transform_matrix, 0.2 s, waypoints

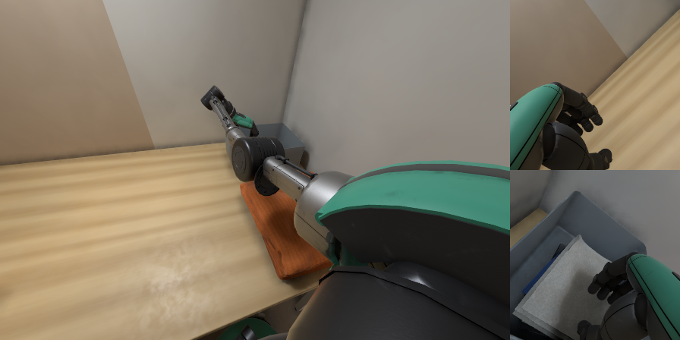R 605 -493 124, -2 -12 -99, -41 -90 12, 35, tips 15 22 124, 21 72 125, 4 72 125, -12 73 122, -27 74 109. L 570 243 181, 30 -24 -92, -70 60 -38, 30, tips 15 -24 124, 21 -69 125, 4 -70 125, -12 -70 122, -28 -72 109. Base. Head -43 35. Camera 119 -60 506, 52 -56 -65, -68 -73 8
right matrix: 0.910 -0.414 -0.023 0.605 -0.413 -0.903 -0.121 -0.493 0.029 0.119 -0.992 0.124; gripper: 0.035; thumb: 0.015 0.022 0.124; index: 0.021 0.072 0.125; middle: 0.004 0.072 0.125; ring: -0.012 0.073 0.122; little: -0.027 0.074 0.109
left matrix: -0.642 -0.705 0.302 0.570 -0.767 0.597 -0.235 0.243 -0.015 -0.382 -0.924 0.181; gripper: 0.030; thumb: 0.015 -0.024 0.124; index: 0.021 -0.069 0.125; middle: 0.004 -0.070 0.125; ring: -0.012 -0.070 0.122; little: -0.028 -0.072 0.109
base: 0.000 0.000 0.000
head: -0.750 0.618

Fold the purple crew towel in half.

right matrix: 0.910 -0.414 -0.023 0.605 -0.413 -0.903 -0.120 -0.491 0.029 0.119 -0.992 0.149; gripper: 0.036; thumb: 0.015 0.021 0.124
left gripper: 0.031; index: 0.021 -0.070 0.125; middle: 0.004 -0.070 0.126; ring: -0.013 -0.070 0.121
